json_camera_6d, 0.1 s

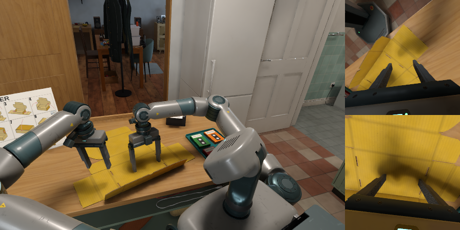R -120 228 1044, 3 92 38, 82 -25 52, 116. L -299 202 906, 9 81 58, -99 0 15, 74. Base. Camera 1631, 5 -87 -49
{"right": {"position": [-0.120, 0.228, 1.044], "rotation": [-0.575, -0.296, 0.763, 0.818, -0.247, 0.520], "gripper": 0.116}, "left": {"position": [-0.299, 0.202, 0.906], "rotation": [-0.117, 0.583, -0.804, -0.989, 0.005, 0.147], "gripper": 0.074}, "base": [0.000, 0.000, 0.000]}

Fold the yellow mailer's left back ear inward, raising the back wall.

{"right": {"position": [-0.119, 0.233, 1.046], "rotation": [-0.573, -0.449, 0.686, 0.817, -0.242, 0.524], "gripper": 0.116}, "left": {"position": [-0.336, 0.201, 0.953], "rotation": [0.281, 0.512, -0.811, -0.959, 0.182, -0.217], "gripper": 0.077}, "base": [0.000, 0.000, 0.000]}
